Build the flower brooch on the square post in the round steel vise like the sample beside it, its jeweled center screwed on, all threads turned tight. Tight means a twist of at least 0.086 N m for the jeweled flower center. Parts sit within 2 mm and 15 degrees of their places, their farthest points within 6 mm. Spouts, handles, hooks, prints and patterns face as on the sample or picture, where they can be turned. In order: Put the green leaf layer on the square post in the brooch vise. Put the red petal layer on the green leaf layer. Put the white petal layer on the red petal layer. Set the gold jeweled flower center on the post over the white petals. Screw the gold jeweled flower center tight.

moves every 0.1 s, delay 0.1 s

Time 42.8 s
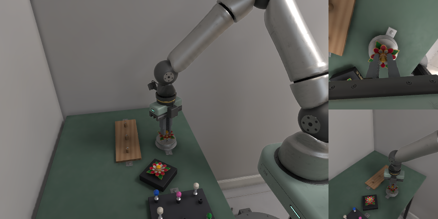C532 R500631420500600500579500561015e570515429

R500500500500551500500e495492484
R500500500500551500500
R500500499500552500500
R500500499500552499500
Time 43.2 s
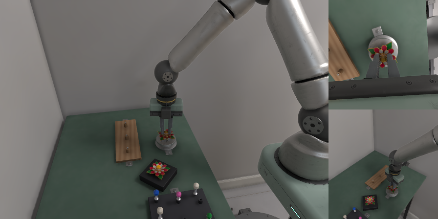C532 R501631420500600500599500488015e568511422

R499500500500552499500
R499500500500552499500
R499500500500552500500
R499500500501552500500
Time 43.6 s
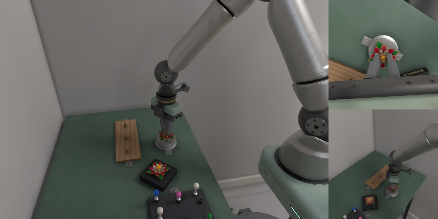C532 R501631419500600500561499421015e565509414

R499500500501552500500e495498487
R499500500500552500500
R499500500500552500500
R499501500500552500500
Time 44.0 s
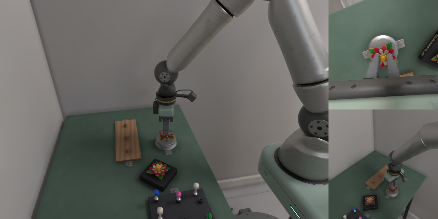C532 R501631419500600500486500401015e562507408

R499501500501552500500
R499501501501552500500
R499500501500552500500
R499500501500552500500
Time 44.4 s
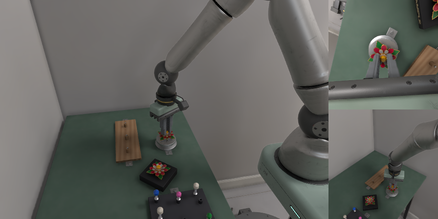C532 R501631419500600500420500440015e560506401

R499500501501552500500
R499501501501552500500
R499501501501552500500e495501490
R499500501500552499500
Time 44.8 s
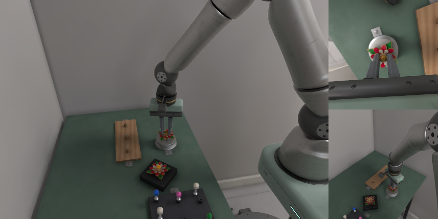C532 R501631419500600500401500516015e557506395

R500500501500552499500
R500500501501550500500
R500500501501540500500
R500500501500527500500
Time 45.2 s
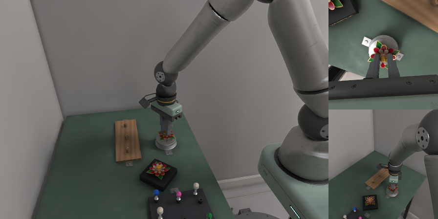C532 R500631419500600500439500579015e555507390

R500500501500514500500
hold
hold
R500500501500513499500
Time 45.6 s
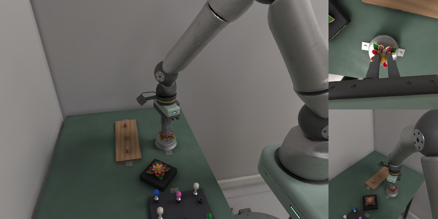C532 R500631419500600499455500589015e554507388

R500500501500527499500
R500500501501532500500
R500500501501532500500
R500500500500526500500
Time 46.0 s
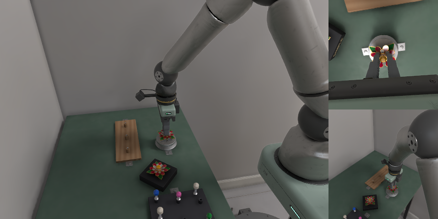C532 R500631419500600500492500600015e553507385

R500500500500518500500
R500500500500510500500
hold
hold
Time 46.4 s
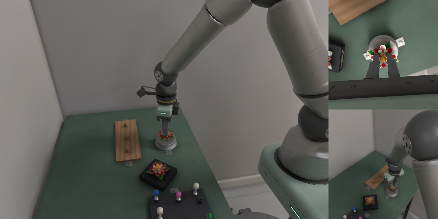C532 R500631419500600500515500599015e552508383

R500500500500500500510
R500500500500500500507
hold
hold
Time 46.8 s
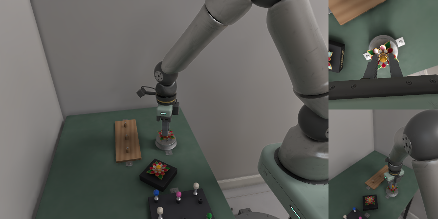C532 R500631419500600500515500599022e552508383

R500500500500496500500
R500500500500478500500
R500500500500458500500e506497514
R500500500500448500500
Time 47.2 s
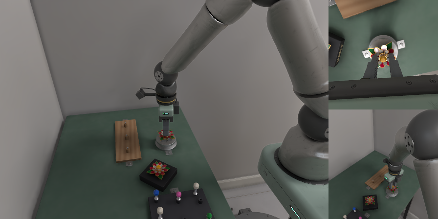C532 R500631419500600500492500600022e552508384

R500500501500447500500
R500500500500447500500
R500500500499447500500
R500500500499447500500
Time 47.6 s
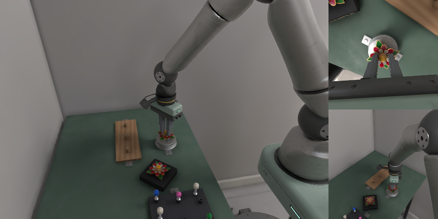C532 R500631420500600500429500570022e555507390

R500500500500450500500
R500500500500462501500
R500500500499477500500
R500500500500490500500
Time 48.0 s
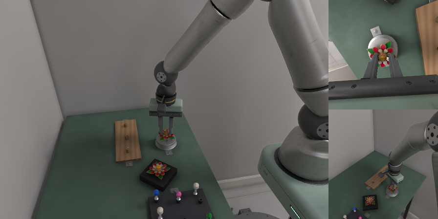C532 R500631420500600500400500503022e557506395

hold
R501500500500500500500
R501500500500500500492
hold
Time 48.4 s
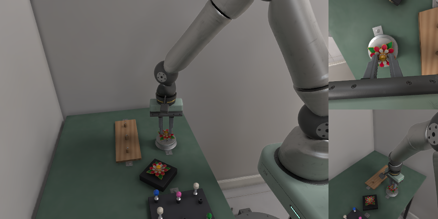C532 R501631420500600500400500498021e557506395

R500500500500500500493
hold
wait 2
R499500500500515500500e499501500
R500500500500529499500
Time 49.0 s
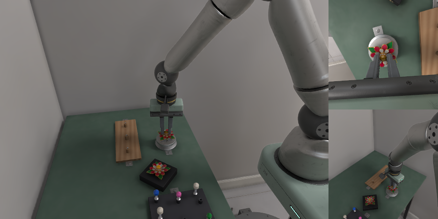C532 R501631420500600500400500497015e558506395

R499500500500533500500
R499500500500532500500
R499500500500527500500
R499500500500520500500
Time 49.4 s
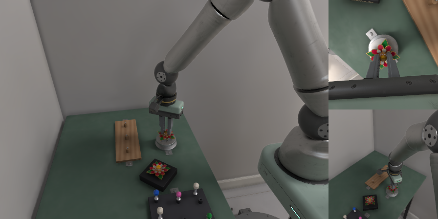C532 R501631420500600500409500541015e556506393

R499500500500511500500
hold
hold
R499500500500515500500
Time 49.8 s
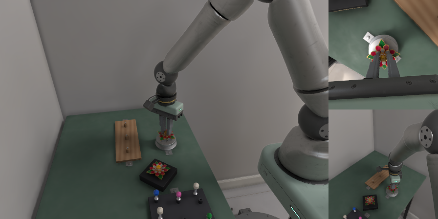C532 R501631420501600500418500557015e556506391

R499500500500529500500
R499500500500533500500
R499500500500532500500
R499500500501526500500
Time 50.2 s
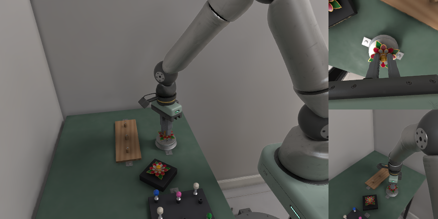C532 R501631419501600500436501577016e555507389

R499500500501519500500
R500500501500511501500
R500500501
hold
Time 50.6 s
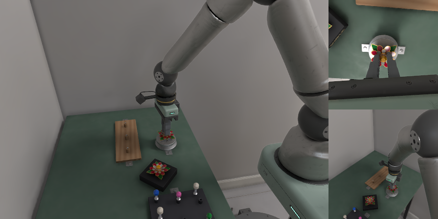C532 R500631419501600500466500594015e554507386

hold
R500500501500501500510
hold
hold
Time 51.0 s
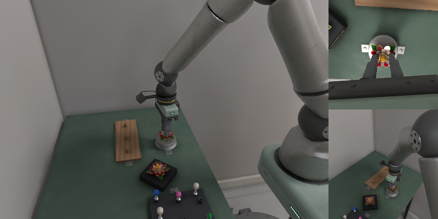C532 R500631420500600500467500595025e554507386

hold
R500497499
R500491499
R501483500499499504500
R502477500497500510500
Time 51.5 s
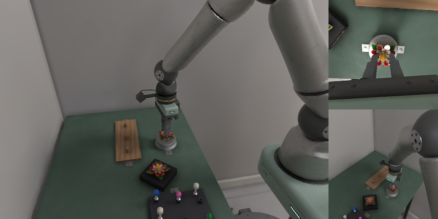C532 R500629419500600500468500595025e555506386

R505471498495500513540
R509467496494500514540
R512469495494500515527
R514474495494500515500
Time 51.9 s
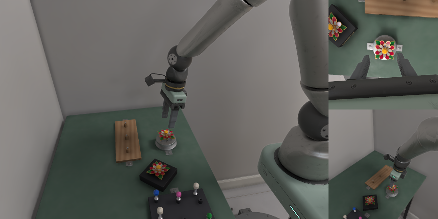C532 R503617419482598494467500595065e571499387

R512481495494500515500
R509487496495500515500
R506493498496500511500
hold
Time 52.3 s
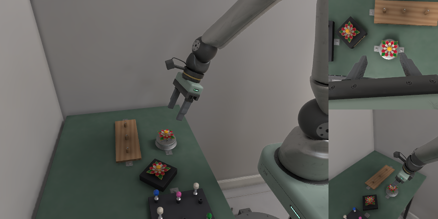C532 R508608416460590486467500595070e587494387

hold
hold
hold
hold
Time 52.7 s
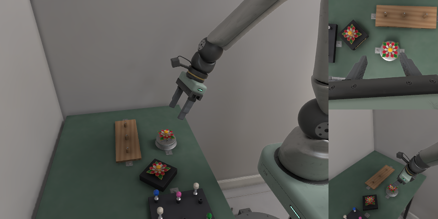C532 R509607416456589485467500595070e588494387

hold
hold
hold
hold
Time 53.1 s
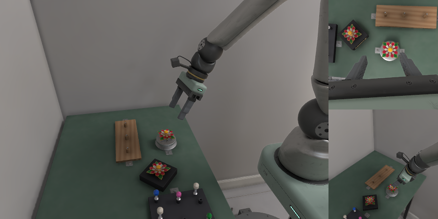C532 R509607416456589485467500595070e588494387

hold
hold
hold
hold
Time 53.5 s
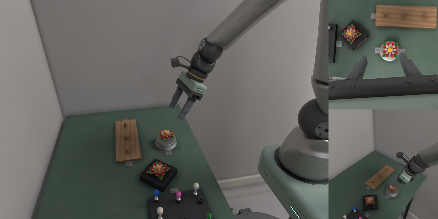C532 R509607416456589485467500595070e588494387

done
